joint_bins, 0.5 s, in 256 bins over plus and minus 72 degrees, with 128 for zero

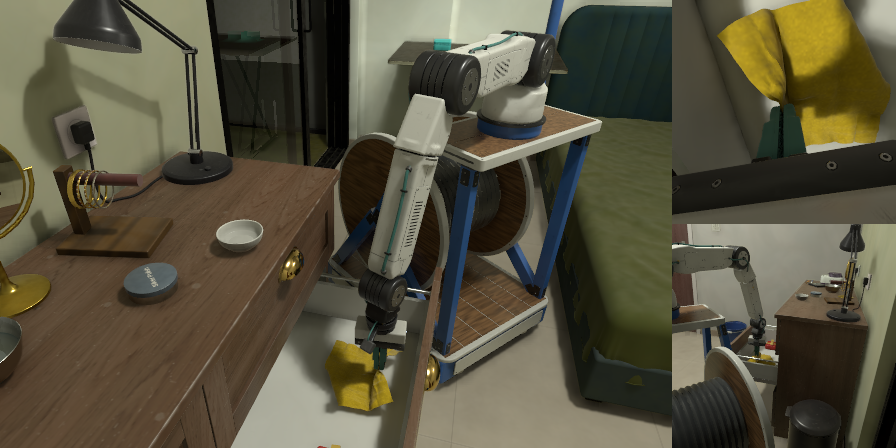R joints 72 81 79 2 20 -30, 424 -614 66, 1 1 -100, -71 -71 -1, 2. Camera 1008 -1122 912, -71 47 -52, 56 83 0

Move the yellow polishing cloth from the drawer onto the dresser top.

129 103 149 109 129 151 1
